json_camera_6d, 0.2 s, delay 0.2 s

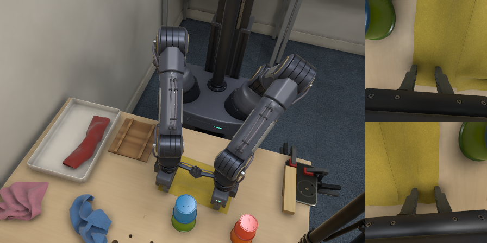R -50 213 1092, -6 64 76, -31 71 -63, 32. L 118 264 1063, -6 65 76, 30 -71 63, 34. Base. Camera 988, 6 -64 -76
{"right": {"position": [-0.050, 0.213, 1.092], "rotation": [0.948, 0.276, -0.157, -0.312, 0.714, -0.627], "gripper": 0.032}, "left": {"position": [0.118, 0.264, 1.063], "rotation": [-0.951, -0.268, 0.155, 0.304, -0.715, 0.630], "gripper": 0.034}, "base": [0.000, 0.000, 0.000]}

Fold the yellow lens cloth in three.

{"right": {"position": [-0.049, 0.213, 1.097], "rotation": [0.948, 0.275, -0.158, -0.312, 0.718, -0.622], "gripper": 0.022}, "left": {"position": [0.119, 0.264, 1.067], "rotation": [-0.951, -0.269, 0.155, 0.305, -0.716, 0.628], "gripper": 0.025}, "base": [0.000, 0.000, 0.000]}
